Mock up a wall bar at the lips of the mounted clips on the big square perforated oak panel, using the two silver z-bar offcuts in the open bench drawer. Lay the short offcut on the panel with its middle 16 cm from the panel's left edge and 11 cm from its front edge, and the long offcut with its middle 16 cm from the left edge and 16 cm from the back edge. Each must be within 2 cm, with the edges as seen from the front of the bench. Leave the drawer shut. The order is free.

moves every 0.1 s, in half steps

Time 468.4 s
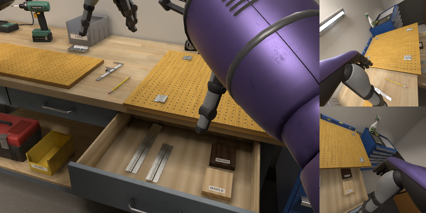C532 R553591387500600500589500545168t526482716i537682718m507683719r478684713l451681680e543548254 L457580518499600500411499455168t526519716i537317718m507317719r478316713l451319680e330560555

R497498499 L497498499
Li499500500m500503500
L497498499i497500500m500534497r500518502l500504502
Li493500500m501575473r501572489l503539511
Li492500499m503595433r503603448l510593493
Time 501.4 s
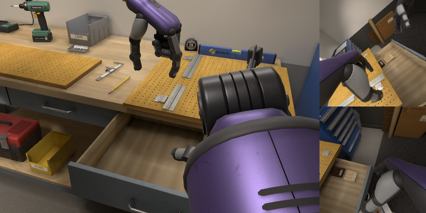C532 R538617354470572563576558471168t526481716i537682718m507683719r478684713l451681680e518567200 L503597466498600501406498534065t526481718i526355720m511424630r483430616l462432604e377538551

R509570488509520524500e483526487
R511578494509520526500e487526494
R514582497508520527500
R515582499507520525500
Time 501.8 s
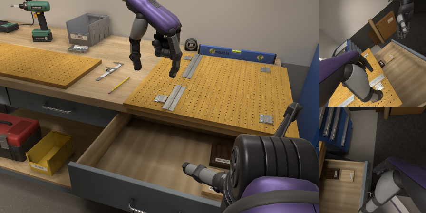C532 R540634354465559573557575467168t526481716i537682718m507683719r478684713l451681680e513571195 L503597466498600501406498534065t526481718i526355720m511424630r483430616l462432604e377538551

R515568512511514517500
R514550527512510509500
R515530541511506496500
R513516555513500489500
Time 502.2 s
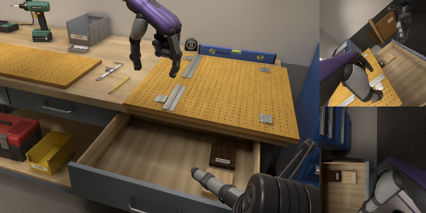C532 R544644362465548580551582473168t526481716i536683718m507683719r478684713l451681680e511578195 L503597466498600501406498534065t526481718i526355720m511424630r483430616l462432604e377538551

R513512572519500482500
R517510589526500478500
R519516606531498474500i505499501e511566554
R520518610535498474500i506500501e506574557
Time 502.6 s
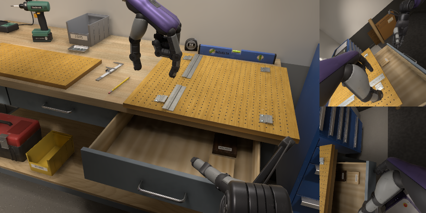C532 R549647380471540587562577485168t526482716i530681718m507683719r478684713l451681680e513587202 L503597466498600501406498534065t526481718i526355720m511424630r483430616l462432604e377538551

R520516608537498474500i507501500
R519514606535498474500i508502500
R519514606535498474500i508502500
R522512607535498474500i509501500
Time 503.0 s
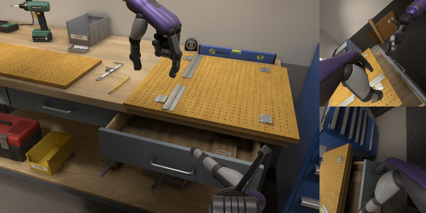C532 R554651402475524594574567503168t526481716i532683718m507683719r478684713l451681680e511604213 L503596466498600501406498534065t526481718i526355720m511424630r483430616l462432604e377538551

R522510607535500474500i510501500
R521508605535500474500i511500501
R519506601533500473500i511499501
R518504591529502475500i510497501e470580600
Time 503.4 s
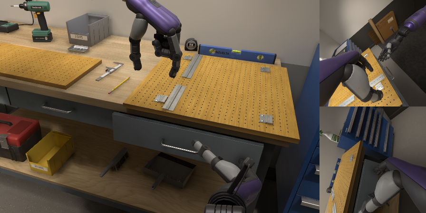C532 R560654423476506597584552518168t526481716i538684718m507683719r478684713l451681680e506623230 L503596466498600501406498534065t526481718i526355720m511424630r483430616l462432604e377538551

R511502571523502481500i508497501e476560587
R504498552515502488500e483544570
R502494535508502493500i504502499e496524553 L497498499
R499490528i503505499
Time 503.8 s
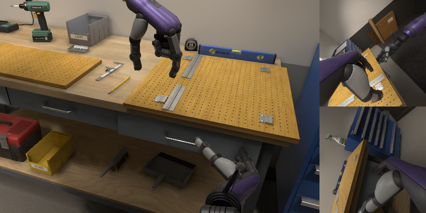C532 R562655431478500598587545519168t526481716i540676720m507683719r478684713l451681680e500633240 L504596466498600501406498534065t526481718i526355720m511424630r483430616l462432604e377538551

R499488526i502507498
R498488529i502509497
R498490529i502508497
R499490528i501509497
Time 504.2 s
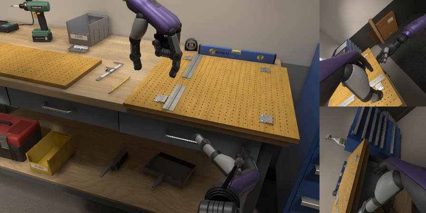C532 R563655434479500598587545518168t526481716i539679719m507683719r478684713l451681680e499635244 L504596466498600501406498534065t526481718i526355720m511424630r483430616l462432604e377538551

R499490526
R498492524i501508497
R499492520i501509497
Ri501510496
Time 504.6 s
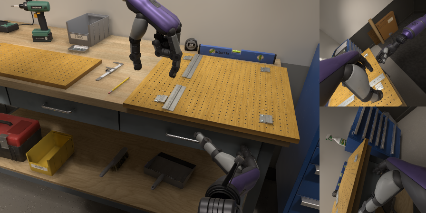C532 R564655436480500598588545518168t526481716i537678719m507683719r478684713l451681680e499636246 L503596466498600501406498534065t526481718i526355720m511424630r483430616l462432604e377538551

Ri502510497
Ri502512495
hold
Ri502512495
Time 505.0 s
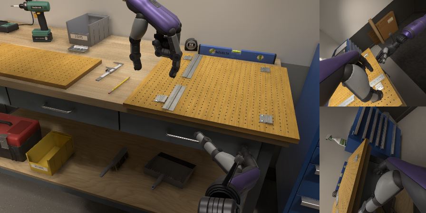C532 R564654436480500598588545518168t526481716i537680719m507683719r478684713l451681680e499636247 L503596466498600501406498534065t526481718i526355720m511424630r483430616l462432604e377538551

R490494508
R485494495
R482494473i502511496
R476496445i500503499
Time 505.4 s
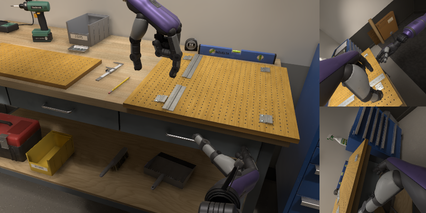C532 R562654431478499598588544520168t526481716i538687717m507683719r478684713l451681680e499634243 L504597466498600501406498534065t526481718i526355720m511424630r483430616l462432604e377538551

R471496425i499498501
R466498417
R466498419i499497501
R468498424
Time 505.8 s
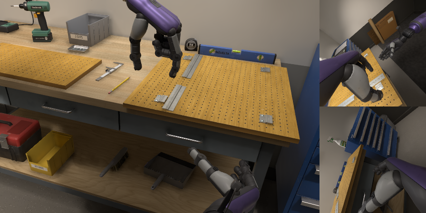C532 R557654415479501598588544519168t526481716i537683718m507683719r478684713l451681680e493632225 L504597466498600501406497534065t526481718i526355720m511424630r483430616l462432604e377538551

R472498440
R479498459
R486498478
hold
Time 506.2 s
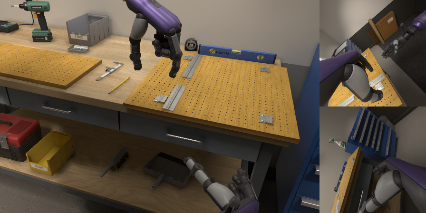C532 R553654404478500598588544520168t526481716i537683718m507683719r478684713l451681680e489629215 L504596466498600501406498534065t526481718i526355720m511424630r483430616l462432604e377538551

hold
hold
R496498499
hold
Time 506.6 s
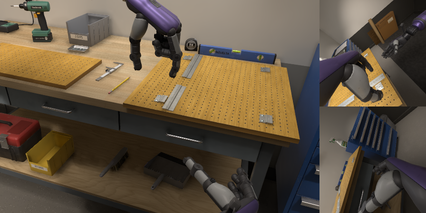C532 R553654405477499597587544521168t526481716i537683718m507683719r478684713l451681680e490628215 L504596466498600501406498534065t526481718i526355720m511424630r483430616l462432604e377538551

hold
R493498498
hold
hold
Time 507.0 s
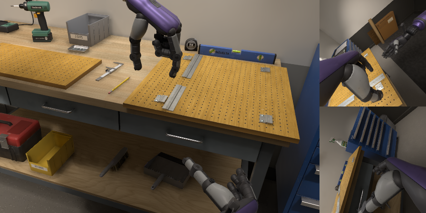C532 R552654404477499597587544521168t526481716i537683718m507683719r478684713l451681680e490628215 L504596466498600501406498534065t526481718i526355720m511424630r483430616l462432604e377538551

hold
hold
hold
hold
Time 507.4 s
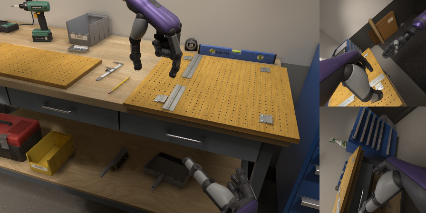C532 R552654404477499597587544521168t526481716i537683718m507683719r478684713l451681680e490628215 L504596466498600501406498534065t526481718i526355720m511424630r483430616l462432604e377538551

hold
hold
hold
hold
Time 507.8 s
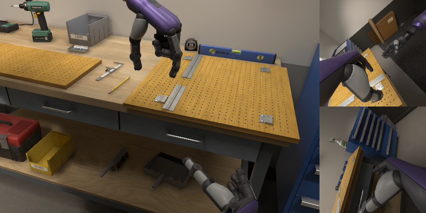C532 R552654404477499597587544521168t526481716i537683718m507683719r478684713l451681680e490628215 L504596466498600501406498534065t526481718i526355720m511424630r483430616l462432604e377538551

done
